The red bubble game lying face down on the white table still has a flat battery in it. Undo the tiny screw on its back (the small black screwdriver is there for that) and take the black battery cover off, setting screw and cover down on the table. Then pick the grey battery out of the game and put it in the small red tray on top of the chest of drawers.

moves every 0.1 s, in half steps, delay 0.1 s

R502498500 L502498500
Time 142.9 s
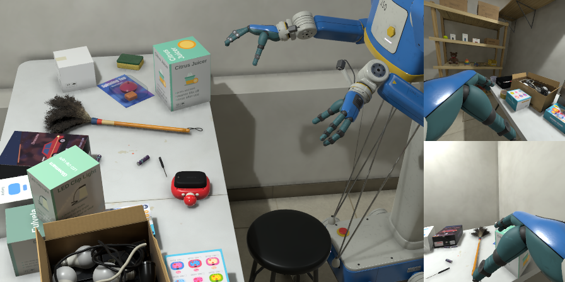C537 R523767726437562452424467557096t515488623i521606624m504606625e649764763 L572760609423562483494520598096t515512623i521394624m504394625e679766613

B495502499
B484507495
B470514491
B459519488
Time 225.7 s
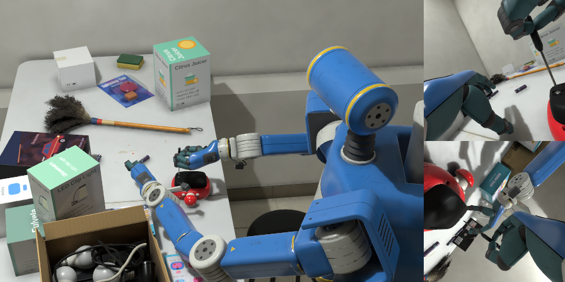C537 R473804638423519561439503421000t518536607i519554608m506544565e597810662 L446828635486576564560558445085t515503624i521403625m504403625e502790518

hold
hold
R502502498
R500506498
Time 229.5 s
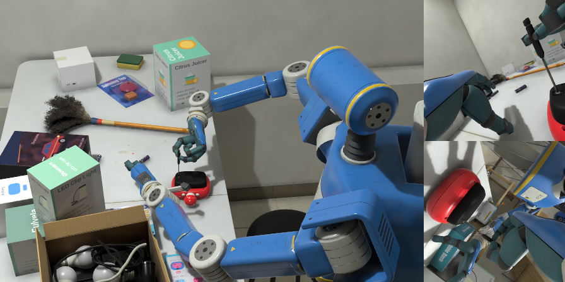C537 R473807636429518432569502428000t516537606i519554608m507545563e566768683 L446828635485576564560558445085t515503624i521403625m504403625e502790518

R498502498500460500500
R498502500500458498500
R498502500500462498500
R500502500502474500500
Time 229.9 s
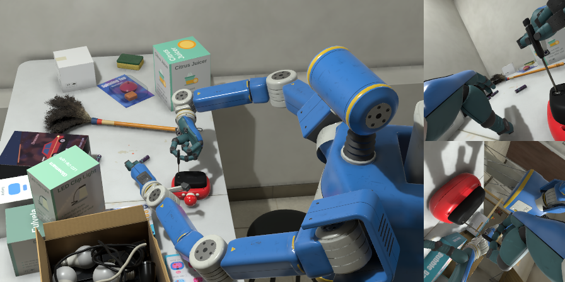C537 R474806636450518415586503449000t517537606i520554608m507545563e552772677 L446827635485576564560558445085t515503624i521403625m504403625e502790518

hold
R502502498
hold
hold
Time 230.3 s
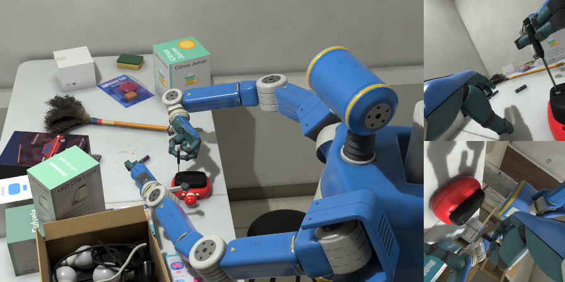C537 R474806636460519410591503460000t517537606i520554608m507545563e547773675 L446827635485576564560558445085t515503624i521403625m504403625e502790518

R500500498
R502498498
R502496498500500500500
R502494498
hold
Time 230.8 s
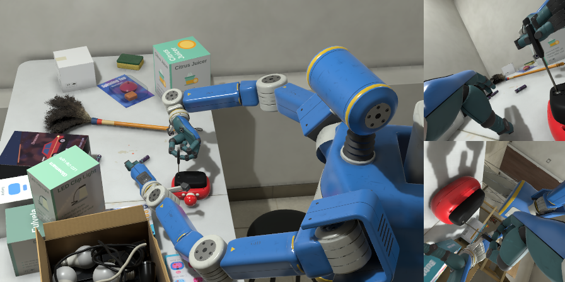C537 R474806636460519410591503460000t517537606i520554608m507545563e547773675 L446828635486576564560558445085t515503624i521403625m504403625e502790518

hold
hold
hold
R502492498t503511495i502486489m500500499
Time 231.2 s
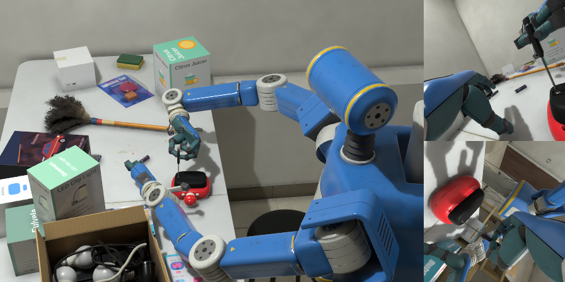C537 R474806636460518410591503460000t517537606i520554608m507545563e547773675 L446828635485576564560558445085t515503624i521403625m504403625e502790518

R502486498t503508497i502488491
R502484498500506500500t503506498i502490493
R502488498500514500500t502506498i501492494
R504494496500534502500t500505498i501494495
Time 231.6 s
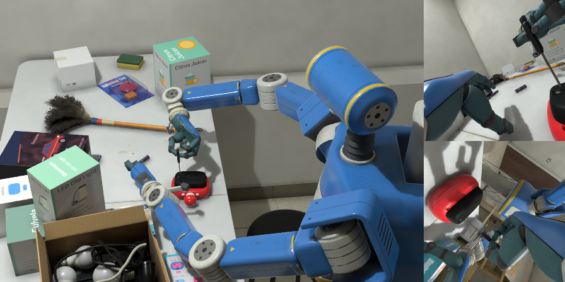C537 R474804636459518411591503458000t519536607i519553608m507545562e548772675 L446828636486576564560558445085t515503624i521403625m504403625e502790518

R506496494500552502500i501494496
R508496494500572502500t499504498i501495496e620456543
R508494494498586502500i501495497m500500501e627434537
R506494492498592502500e621432525
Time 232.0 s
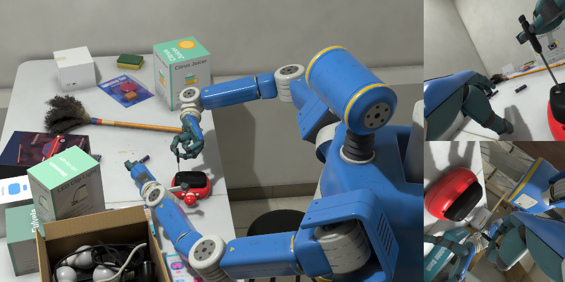C537 R473804636432518429572503431000t519536607i519554608m507545562e564767682 L446828636486576564560558445085t515503624i521403625m504403625e502790518

R504496490498592502500i501496497
R504496490498586502500t500503499m500499502
R504500492500576500500
R504502492500570500500 L502498498
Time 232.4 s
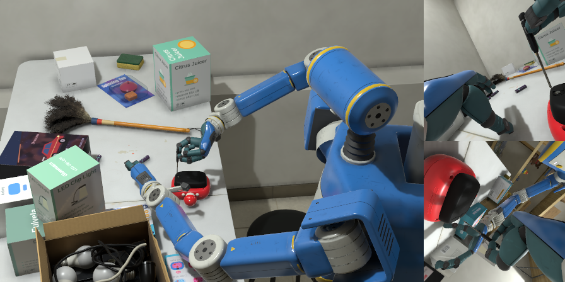C537 R472803636403516483518502402000t519536607i519554608m507545563e586757685 L446827635485576564560558445085t515503624i521403625m504403625e502790517

R504500494500566500500m500500501
R504500494500566500500
R502498496500566500500m500500501e526690407
R500496496500560502500e498652406
